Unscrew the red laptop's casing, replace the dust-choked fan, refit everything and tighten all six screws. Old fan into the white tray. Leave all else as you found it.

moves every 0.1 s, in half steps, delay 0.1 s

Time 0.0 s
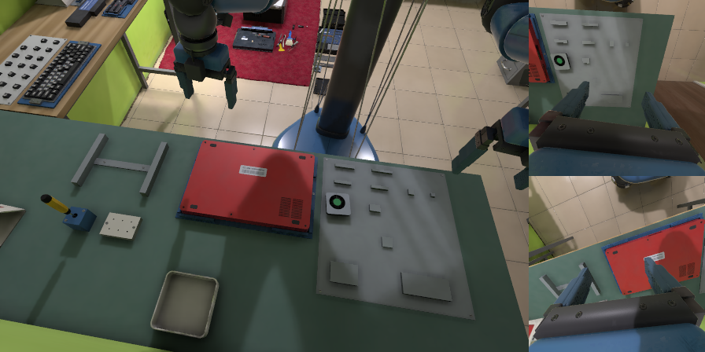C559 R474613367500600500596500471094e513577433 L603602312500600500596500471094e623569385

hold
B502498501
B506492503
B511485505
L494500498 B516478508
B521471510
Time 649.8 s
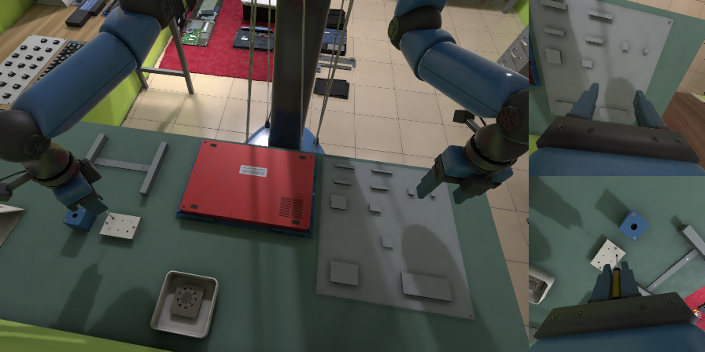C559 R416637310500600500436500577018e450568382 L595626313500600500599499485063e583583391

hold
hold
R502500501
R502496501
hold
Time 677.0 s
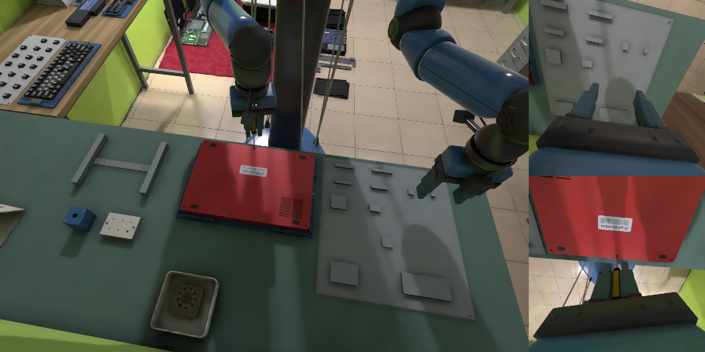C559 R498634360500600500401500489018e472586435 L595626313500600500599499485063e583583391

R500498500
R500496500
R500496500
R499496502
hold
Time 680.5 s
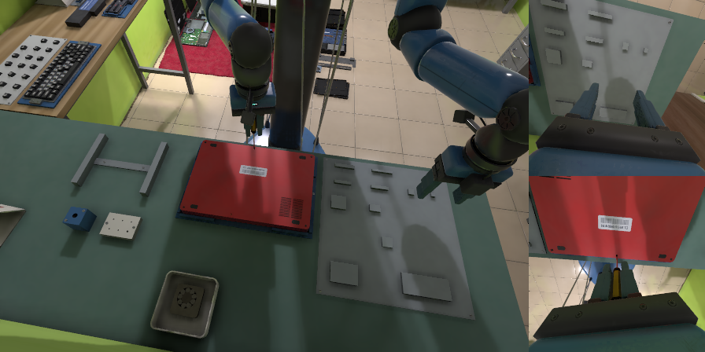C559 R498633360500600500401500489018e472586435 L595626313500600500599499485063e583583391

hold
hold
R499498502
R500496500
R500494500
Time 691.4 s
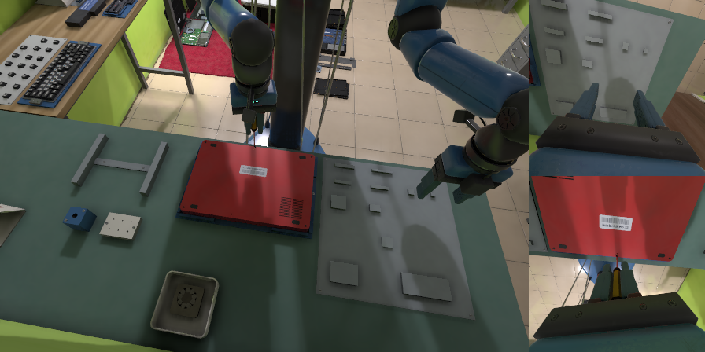C559 R499631360500600500401500488018e472586435 L595626313500600500599499485063e583583391

R473494483500510500500
R444490467500522500500
R425494455500528500500
R413498448499530502500
R409500446499530502500
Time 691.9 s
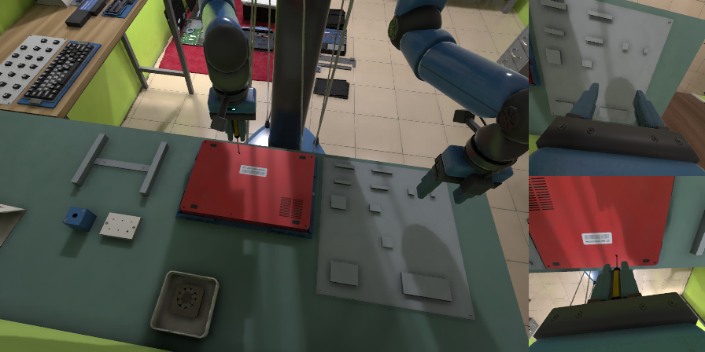C559 R484630351501600500400501507018e474586429 L595626313500600500599500485063e583583391

R409500446499530502500
R409498446499532502500
R409498446499532502500
R409498446499532502500
R410500445499532502500
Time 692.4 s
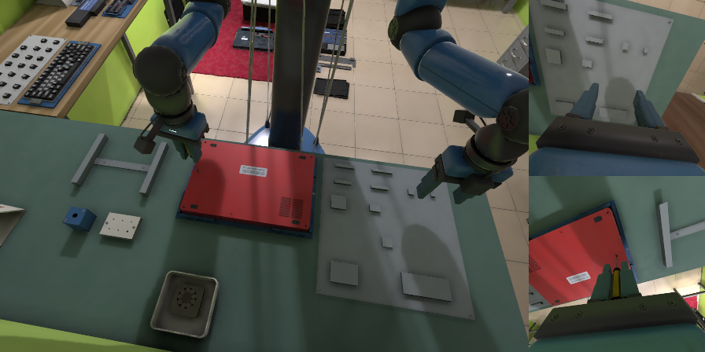C559 R459630336501600500407501536018e471584414 L595626313500600500599500485063e583583391

R410500445499530502500
R409498446499530502500
R409498446499532502500
R411498447499532502500
R412502445499532502500
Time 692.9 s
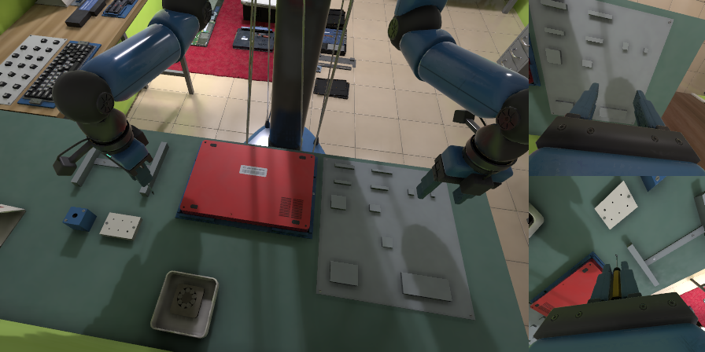C559 R436630323500600500420500560018e463579400 L595626313500600500599500485063e583583391

R414508446500530500500
R427512456500526500500
R444514467499520502500
R471508482499510502500
hold
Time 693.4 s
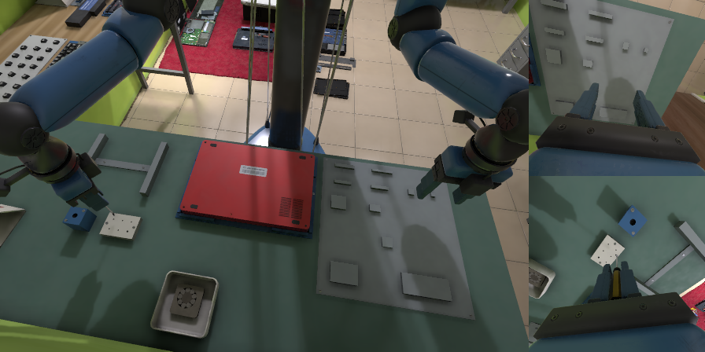C559 R417633311500600501436500577018e451569383 L595626313501600500599499485063e583583391

hold
hold
hold
hold
R497508501
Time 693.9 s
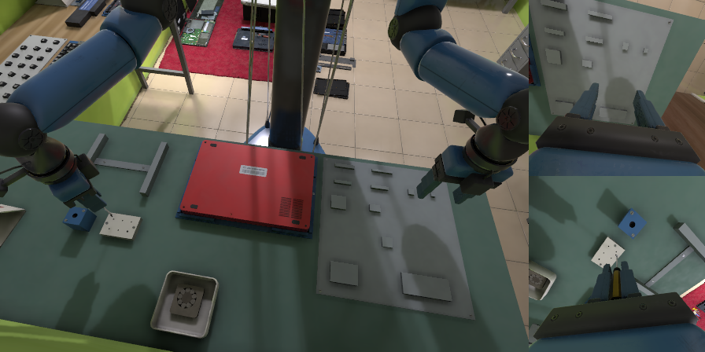C559 R417633311500600500436500577018e451568383 L595626313500600500599500485063e583583391

R496514500
R496512500
R500508500
R500506500
R500504500
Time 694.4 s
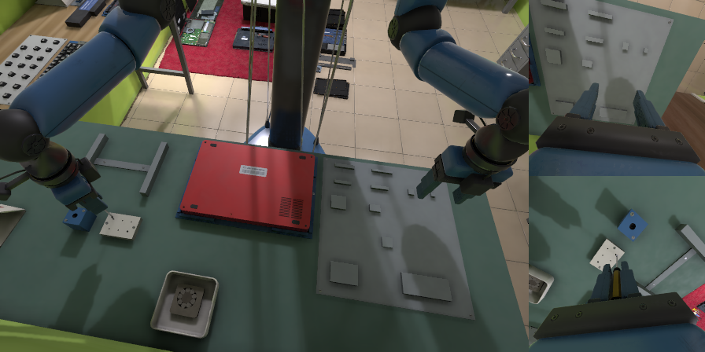C559 R416636310500600500436500577018e450568382 L595626313500600500599499485063e583583391

R500502500
R500502500
hold
hold
hold
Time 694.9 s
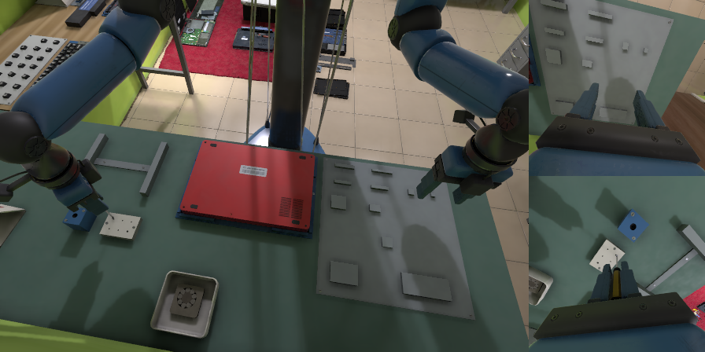C559 R416637310500600500436500577018e450567382 L595626313500600500599499485063e583583391

hold
R501500498
hold
R501500498
hold
R501498498
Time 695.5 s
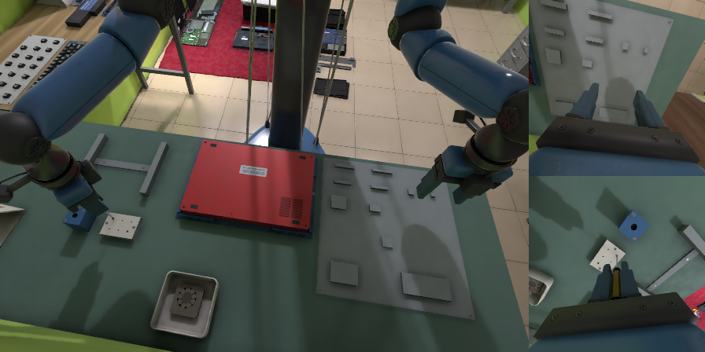C559 R416637310500600500436500577018e450567381 L595626313500600500599499485063e583583391

hold
hold
hold
R500502500
hold
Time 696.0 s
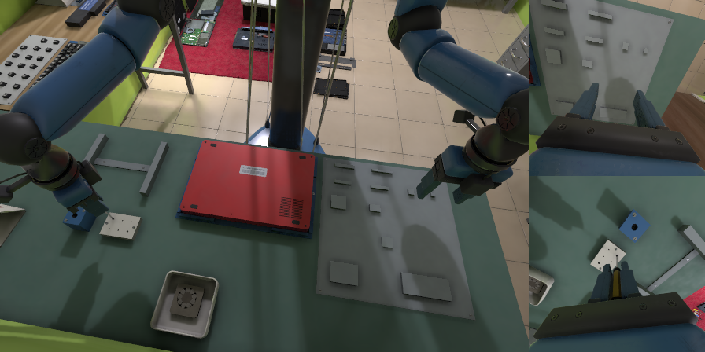C559 R416637310500600500436500577018e450567381 L595626313500600500599499485063e583583391

R500500500498500499500
hold
hold
R500500500
R500502500
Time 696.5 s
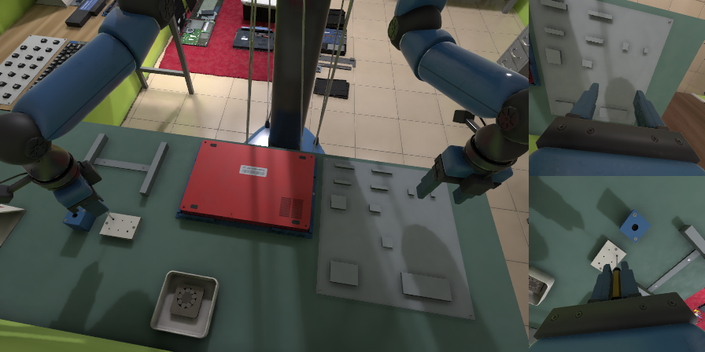C559 R416637310500600500436501577018e450567382 L595626313500600500599499485063e583583391

R500502500
R502502501
R503502503
R505502504
R506500507
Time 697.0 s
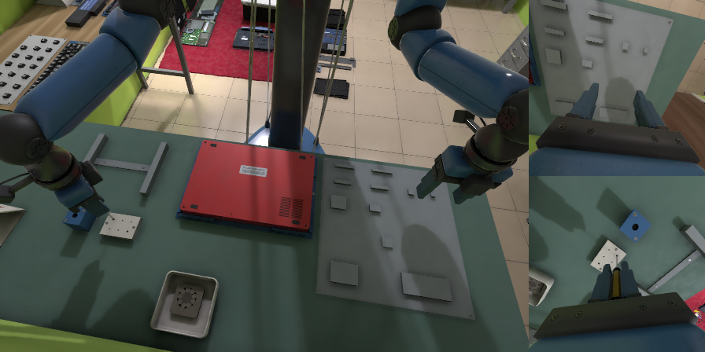C559 R417638310500600499436501577018e450567382 L595626313500600500599499485063e583583391

R506500507
R505494504
R505486504
R507480505
R507476505
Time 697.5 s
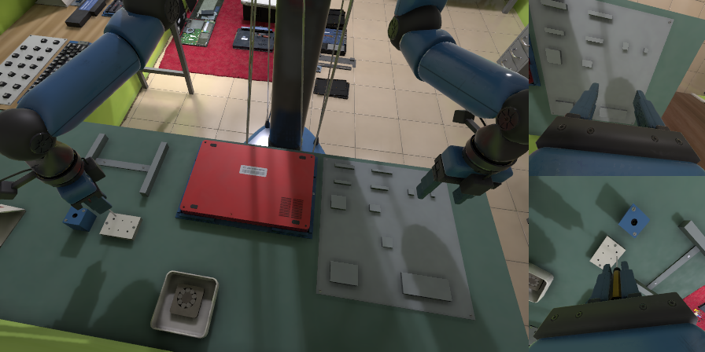C559 R418636311500600500436501577018e451569383 L595626313500600500599499485063e583583391

R503484503
hold
hold
R490510494
R483518489
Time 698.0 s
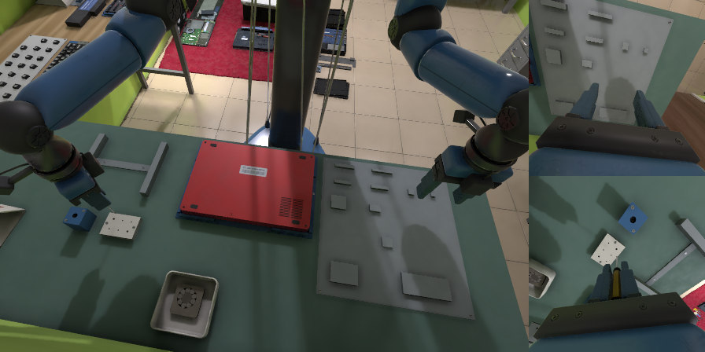C559 R418634311500600500436501577018e452570384 L595626313500600500599499485063e583583391

R487516490
R495510496
R500506500
R500504500
hold
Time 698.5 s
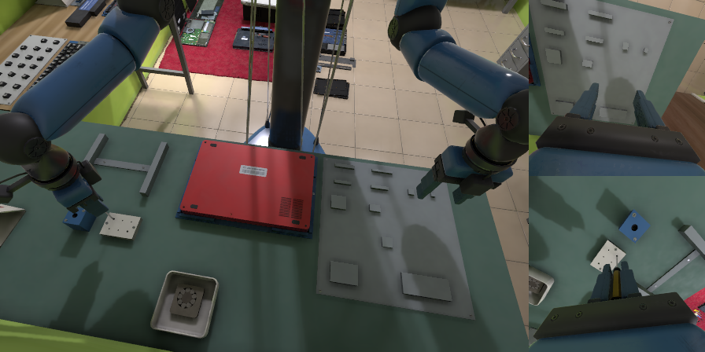C559 R416638310500600500436500577018e450567382 L595626313500600500599499485063e583583391

R500502500
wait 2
R501498503
R501496503
R500490500
R500484500
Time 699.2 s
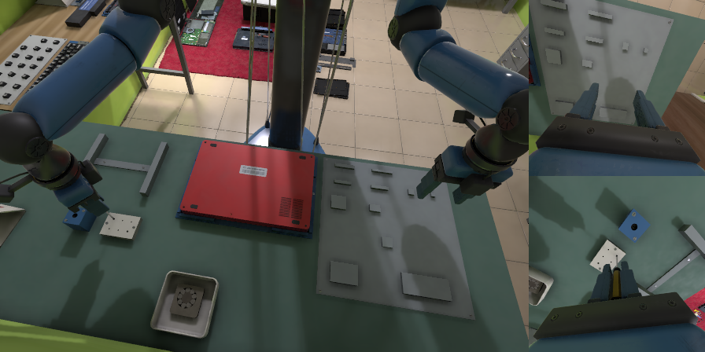C559 R416637310500600500436500577018e450568382 L595626313500600500599499485063e583583391

R504480501
R505480504
R503488503
hold
hold
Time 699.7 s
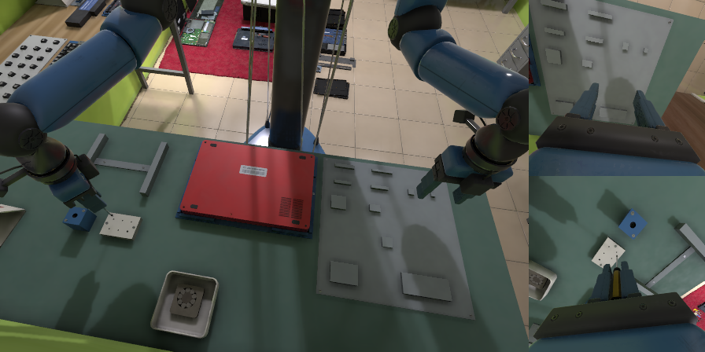C559 R417633311500600500436501577018e451568383 L595626313500600500599500485063e583583391

hold
R519478512500490500500
R543460526500478500500
R567470542500472500500
R584490553502470501500
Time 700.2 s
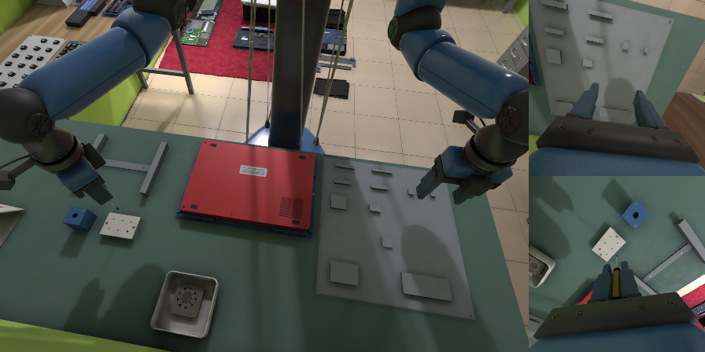C559 R425628316500600499426501568018e456574390 L595626313501600500599499485063e583583391

R592500556502468501500
R594500557501468498500
R594500557501470498500
R591502558501470498500
R591502558501468498500
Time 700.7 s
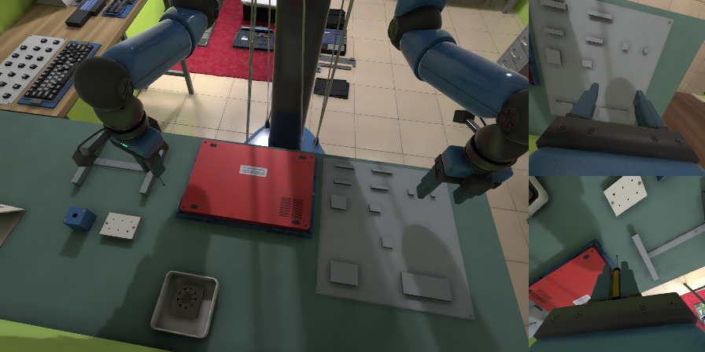C559 R450628331500600499410500544018e468583408 L595626313500600500599499485063e583583391

R593500559500468500500
R594500557502470501500
R594500557503470499500
R592502556501468498500
R592502556501468498500
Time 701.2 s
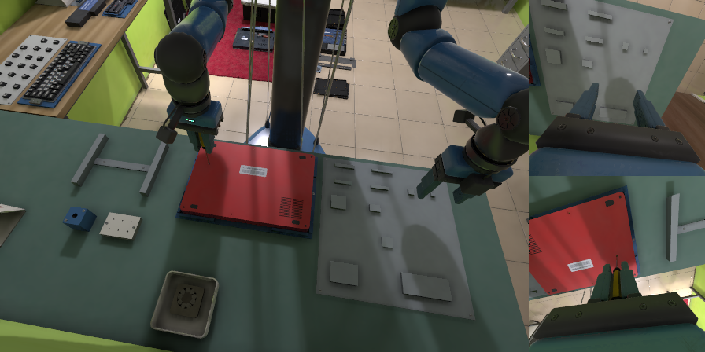C559 R476628347499600500401499515018e474586425 L595626313500600500599499485063e583583391

R592502556501470498500
R588506555501470498500
R576510548501474498500
R559510536501480498500
R533506520
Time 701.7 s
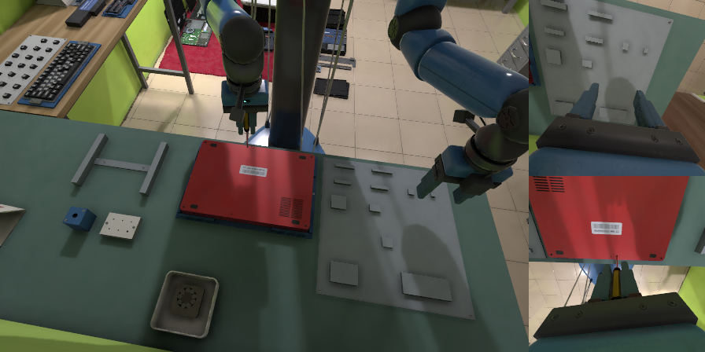C559 R497630360499600500401499490018e472586435 L595626313500600500599499485063e583583391

hold
hold
R500500500
hold
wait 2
R501506498
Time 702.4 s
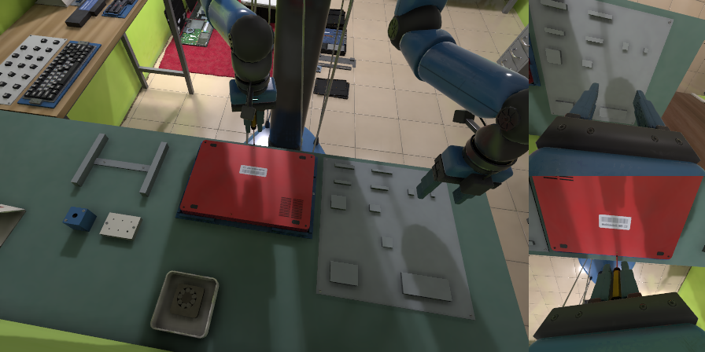C559 R498630361500600500401500489018e472586435 L595626313500600500599499485063e583583391

R502512494
R501512496
R501508498
R500506500
R500504500
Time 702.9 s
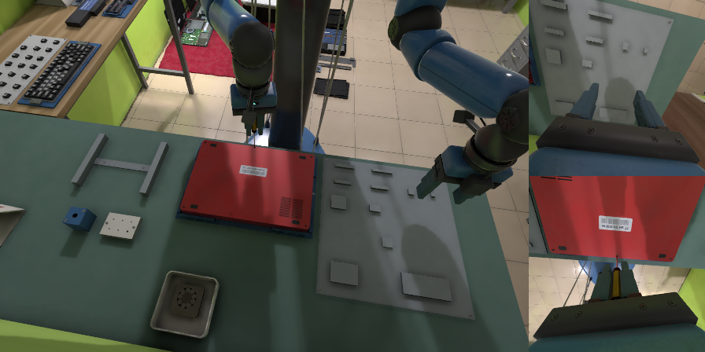C559 R499633360500600500401500489018e472586435 L595626313500600500599499485063e583583391

R499504502
hold
R500502500
R500502500
R500502500
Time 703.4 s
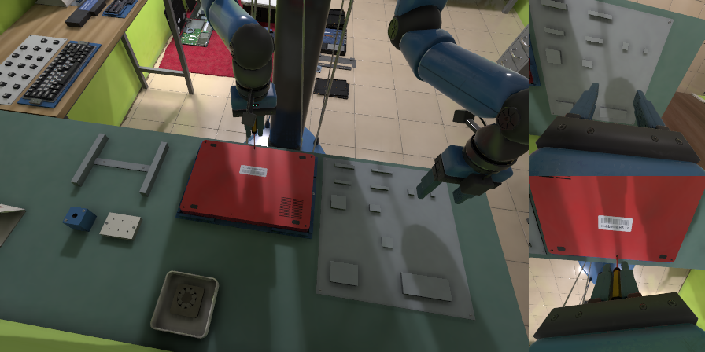C559 R499634360500600500401500489018e472586435 L595626313500600500599499485063e583583391

hold
hold
R500500500
R500498500
R500496500
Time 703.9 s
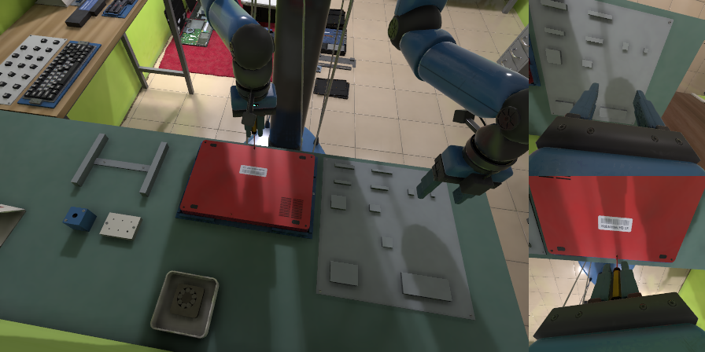C559 R499634360500600500401500489018e472586435 L595626313500600500599499485063e583583391

R500496500
hold
hold
R500500500
R500502500
R500504500
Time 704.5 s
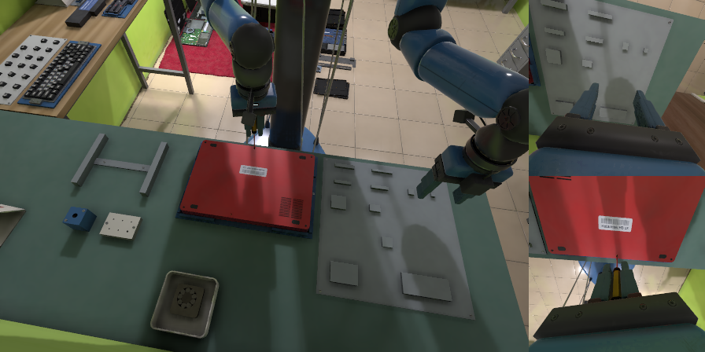C559 R499633360500600500401500489018e472586435 L595626313500600500599499485063e583583391

hold
R499502502
hold
hold
R500502500
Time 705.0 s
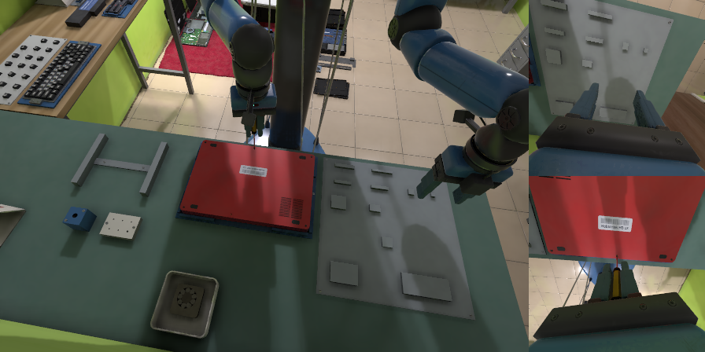C559 R499634360500600500401500489018e472586435 L595626313500600500599499485063e583583391

hold
R500500500
R500498500
R500496500
R500496500
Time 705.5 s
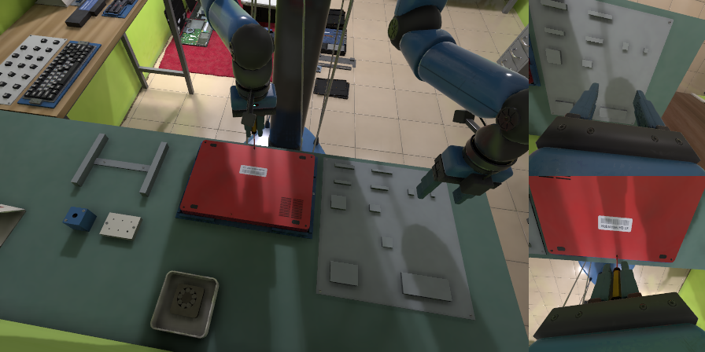C559 R499633360500600500401500489018e472586435 L595626313500600500599499485063e583583391

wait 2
R500500500
R500502500
R500504500
R500504500
hold
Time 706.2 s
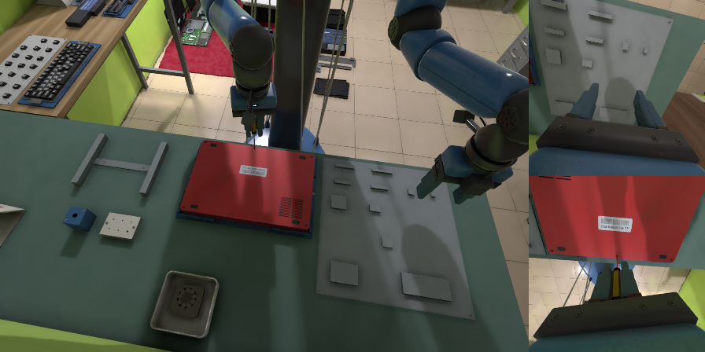C559 R499634360500600500401500489018e472586435 L595626313500600500599499485063e583582391

hold
R500500500
R500498500
R500496500
hold
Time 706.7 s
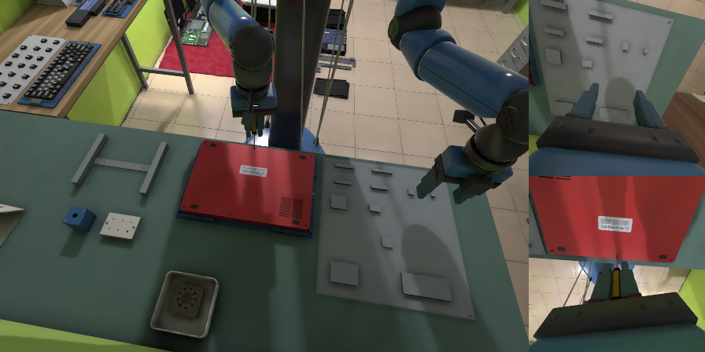C559 R499633360500600500401500489018e472586435 L595626313500600500599499485063e583583391

hold
R501498503
R501500503
R500502500
R500504500
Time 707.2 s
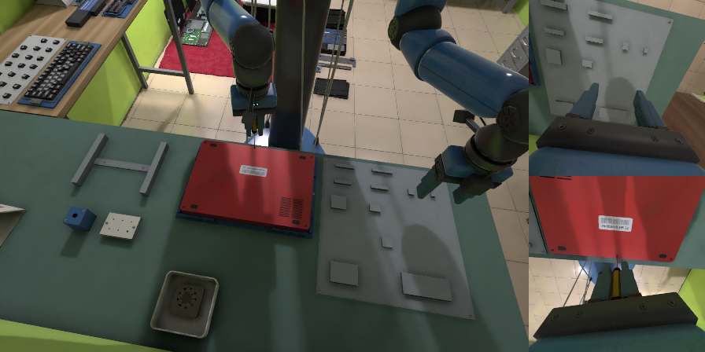C559 R499633360500600500401500489018e472586435 L595626313500600500599499485063e583583391

R500504500
hold
hold
R500500500
R500498500
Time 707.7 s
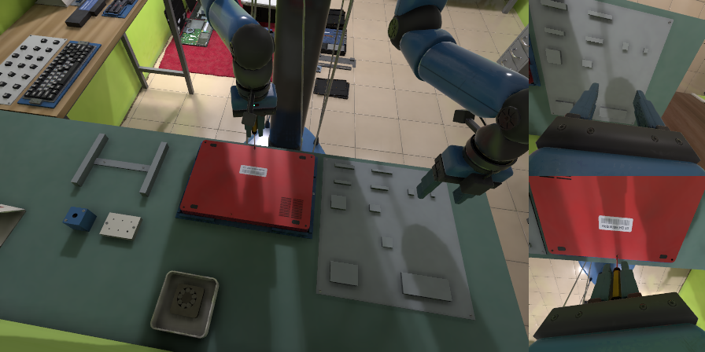C559 R499634360500600500401500489018e472586435 L595626313500600500599500485063e583583391

R498496499
hold
hold
hold
R499500502
R499502502
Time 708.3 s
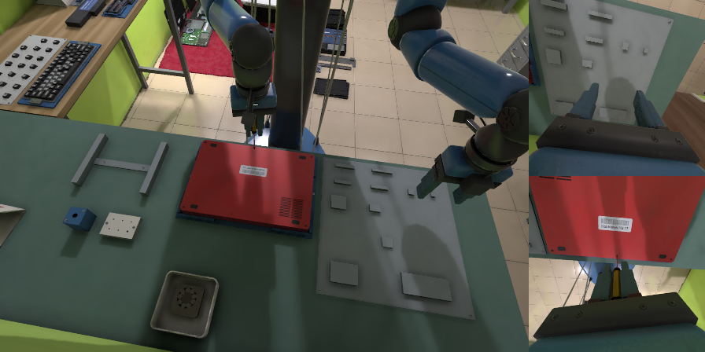C559 R499633360500600500401500489018e472586435 L595626313500600500599499485063e583583391

R500504500
hold
hold
R500500500
hold
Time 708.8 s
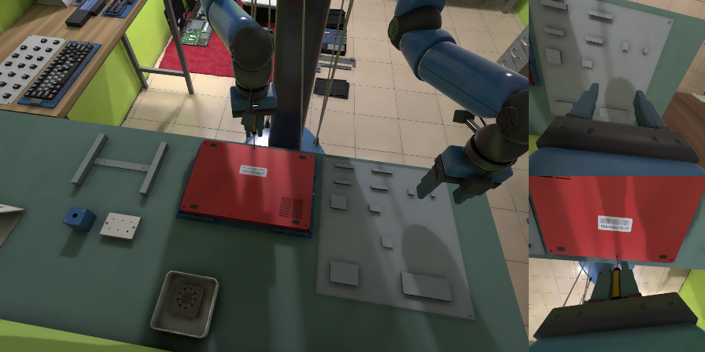C559 R499634360500600500401500489018e472586435 L595626313500600500599499485063e583583391

hold
hold
R500500500
R500502500
R499504502
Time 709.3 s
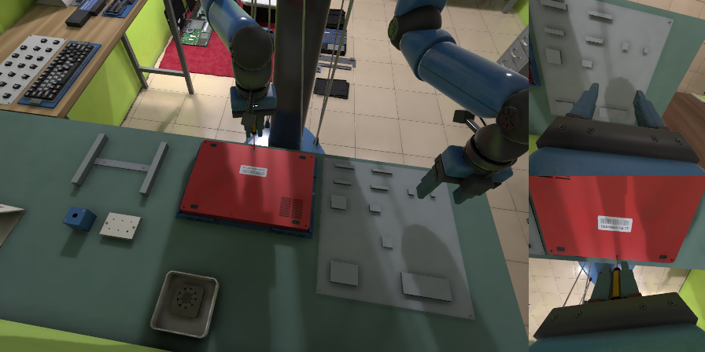C559 R499634360500600500401500489018e472586435 L595626313500600500599499485063e583583391

R499504502500506500500
R499504502500546500500
R499504502500588500500
R499504502500606500500
R499504502502610501500
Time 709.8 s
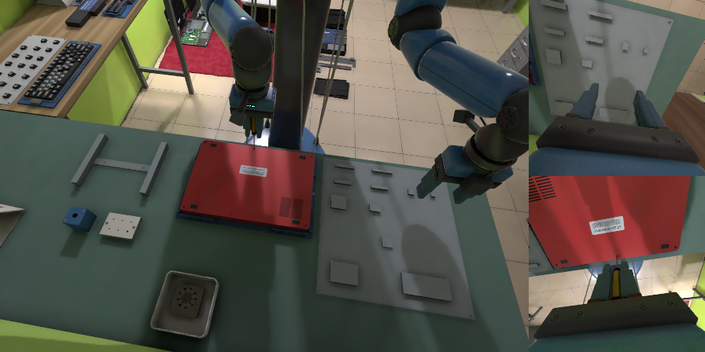C559 R498634360500600499403500523018e472586435 L595626313500600500599499485063e583582391

R500504500502610501500
R499504502500610500500
R499504502500610500500
R502504501500610500500
R502504501500610500500
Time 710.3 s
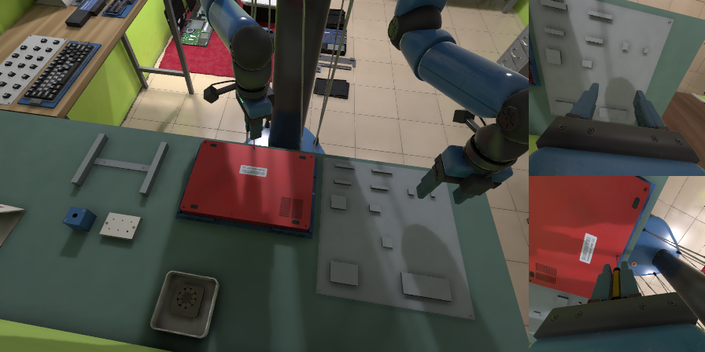C559 R498634360500600500480500598018e472586435 L595626313500600500599499485063e583583391

R500504500501610498500
R500504500501610498500
R502504501500610500500
R502504501500610500500
R500504500498610499500
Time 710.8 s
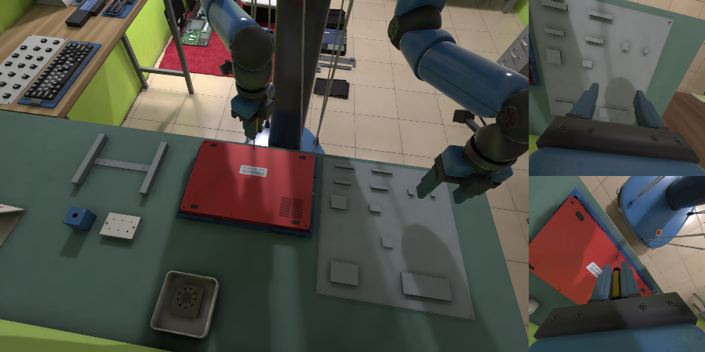C559 R498634360499600500567500574018e472586435 L595626313500600500599499485063e583583391

R500504500498610499500
R500504500500610500500
R500504500500610500500
R500504500498610499500
R500504500498612499500
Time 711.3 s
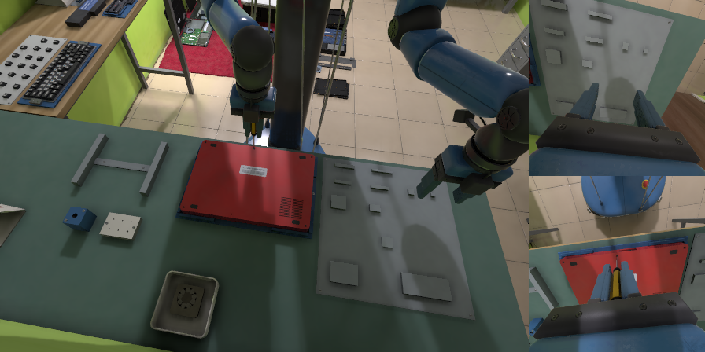C559 R498634360499600500595501470018e472586435 L595626313500600500599500485063e583583391

R500504500500612500500
R500504500500610500500
R500504500500610500500
R500504500498610499500
R500504500498610499500
